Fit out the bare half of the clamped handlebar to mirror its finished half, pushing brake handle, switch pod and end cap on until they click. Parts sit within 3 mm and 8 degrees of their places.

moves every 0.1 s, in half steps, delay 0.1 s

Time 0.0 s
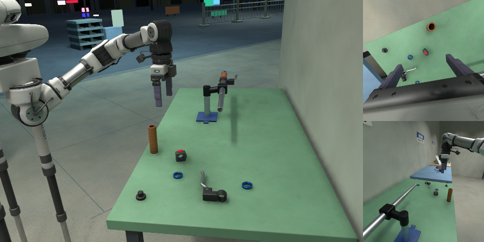C523 R485584507500600500525500597110e424550568

hold
R500496500
R500486500e500486500
R500472500e500470500
R500458500e500458500
R500448500e500454498
R500448500e500452498
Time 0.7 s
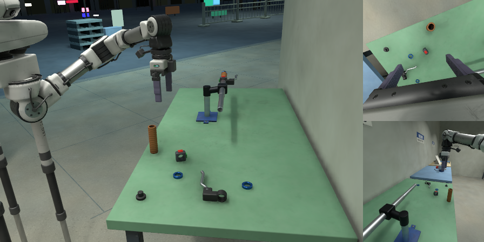C523 R485577508500600500525500597110e424543568

R500450500e500452498
R500456500e500456500
R500458500e500458500
R500458500e500458500
R500458500e500458500
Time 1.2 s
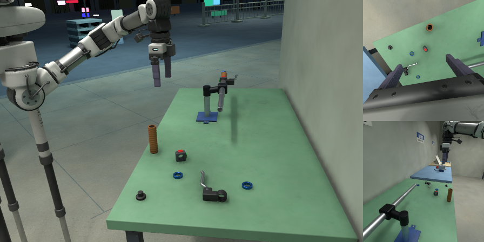C523 R486564508500600500525500597110e424531567

R500458500e500458500
R500460500e500458500
R500460500e500458500
R500460500e500460502
R500468500e500462504
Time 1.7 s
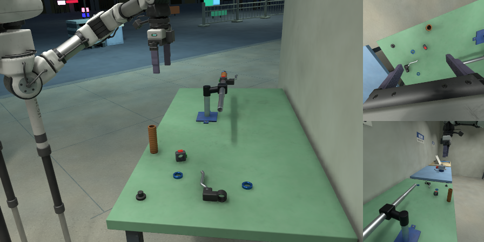C523 R486553508500600500525500597110e424520567

R500480500e500472504
hold
hold
hold
hold
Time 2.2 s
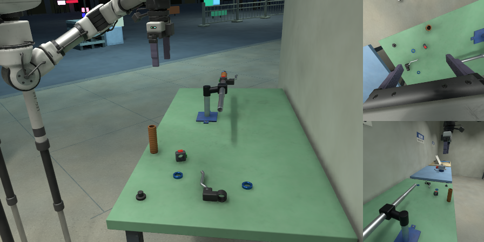C523 R486550508500600500525500597110e424517568

hold
B507498502
B519495506
B534491512
B547487516
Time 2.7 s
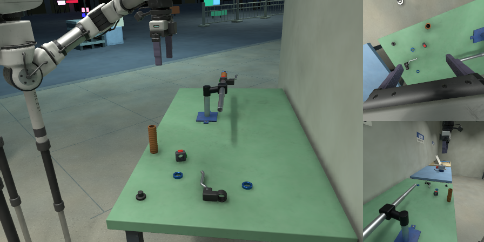C523 R492550507500600500524500597110e429517567

B556485518
B560484519
B559485520
B554486519
B546488516
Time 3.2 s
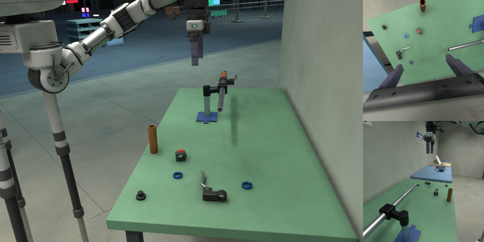C523 R521550506500600500517500599110e454517561

B533491511
B518495506
hold
hold
hold
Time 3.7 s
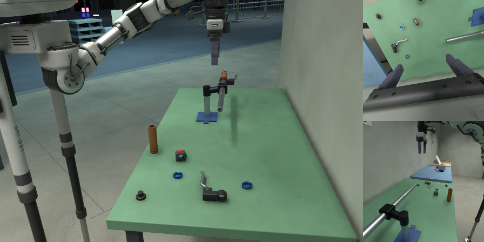C523 R529550506500600500515500599110e462517559

hold
hold
hold
hold
R497516488500482500483
R494534472500462500465
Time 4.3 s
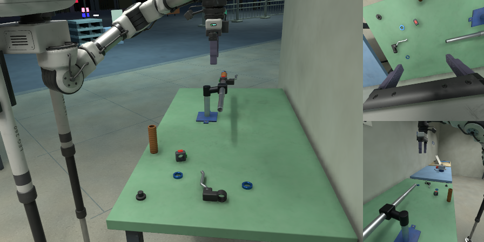C523 R529550506500600500514500599110e461517559

R489560449500444500500e515512493
R487582431500434500460e529534492
R486598419500434500460
R486604417500438500461e536534478
R484604417500442500500e544550475
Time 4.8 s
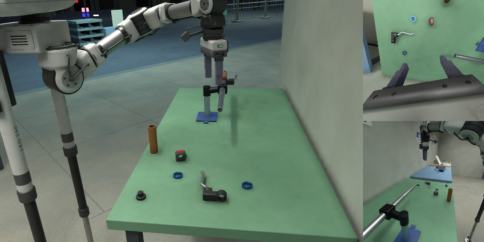C523 R526569490500600500463499593067e468523556

R482604415498444500500e546556471
R484606417498446500500
R484606419500448500500
R483606421500446500500
R485610421498444498500
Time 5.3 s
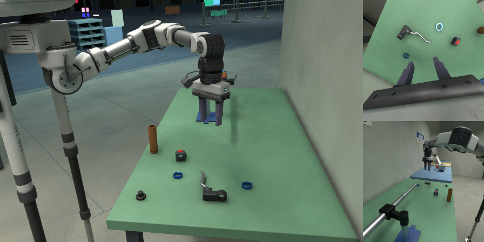C523 R522597468499600501424499565050e479534545

R487612425498440498500
R487610429500438500500
R490592445500446500500
R493572463498458500500
R495548480498474498500
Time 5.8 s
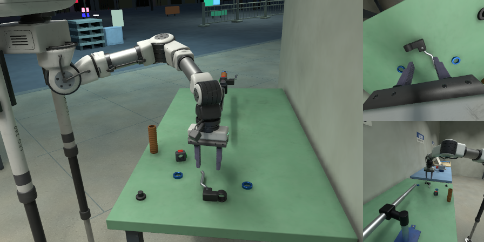C523 R519624451500600501402499520050e487545532

R499530490
R498518496500498500500
R500508498
R500502500
R500500500
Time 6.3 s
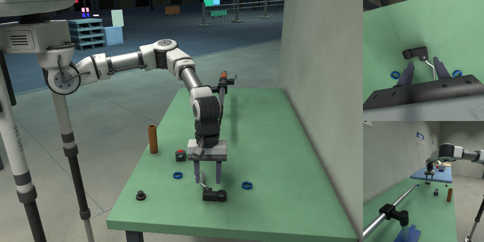C523 R518630449500600500401500512050e488547530

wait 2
R502516506500506500489
R501534512500510500487
R501544510
R500542504
R500534500
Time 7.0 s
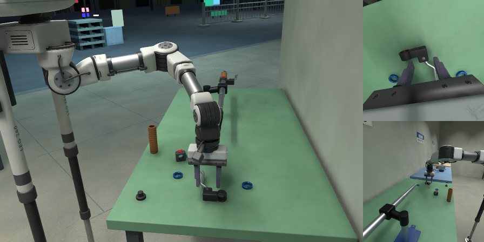C523 R518637451500600500401500516050e488551531

R500526500
R500514500
hold
hold
R500500500500500500463
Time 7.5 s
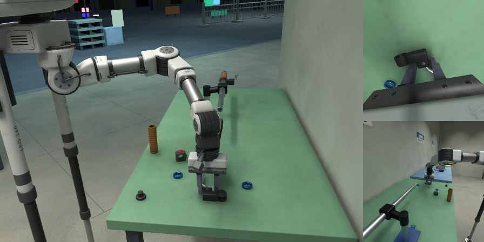C523 R518641451500600500401500516037e488553530

hold
hold
hold
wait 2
R504476504500488500500
R505456512498474500500
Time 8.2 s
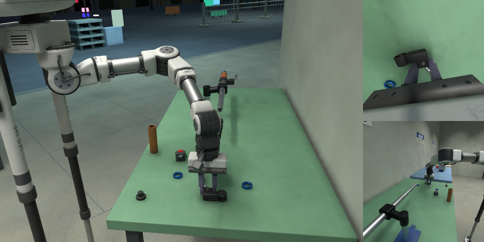C523 R518640451500600500401500514026e488552531

R509446521496452500500
R510452525496436502500
R514458531496428504500
R516460535496428504500
R519462541496428504500
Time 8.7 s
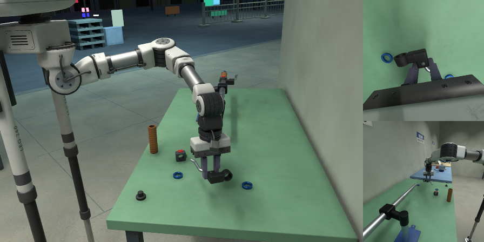C523 R521628458499600496408498460026e485545539

R521462546496428504500
R522464552496426504500
R524464556496426506500
R526468558496428506500
R526468560498428506500
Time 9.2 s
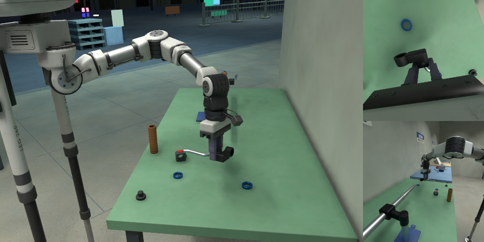C523 R527619471499600492452492413026e479540549

R528470562497428508500
R528472564497428508500
R528474566497428508500
R528476566497428508500
R527478568497428510500
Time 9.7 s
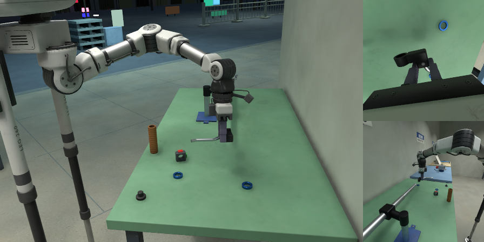C523 R534611488498599488515489402026e473535557

R528480566497428510500
R526482564497428510500
R526482564497428510500
R524484562497428512500
R522486560497428512500
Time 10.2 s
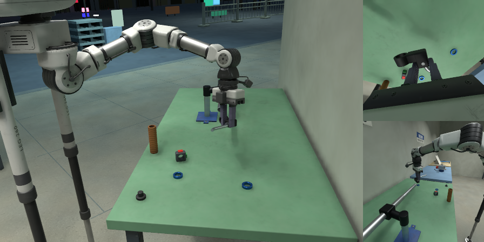C523 R541607505498599484573491432026e468531561

R520490554497428512500
R519492551497430512500
R515494545497442512500
R511496539499458510500
R508498533500476506500
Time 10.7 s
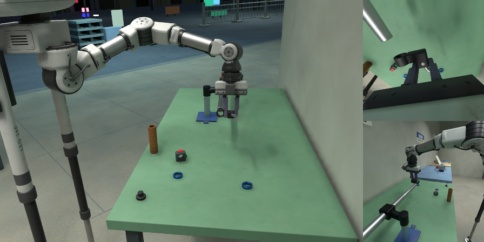C523 R545605517497598481598499480026e466530563

R504498524
R503500514500498500500
R502500506
hold
hold
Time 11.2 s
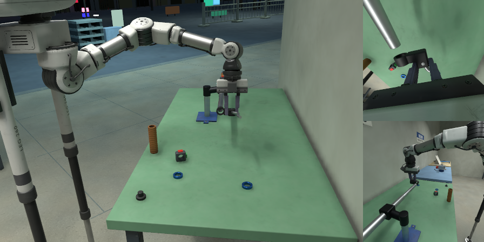C523 R546605521497598481599500485026e465530564

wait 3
R499498508
R499498518
R500500522
R502500522
R503500518
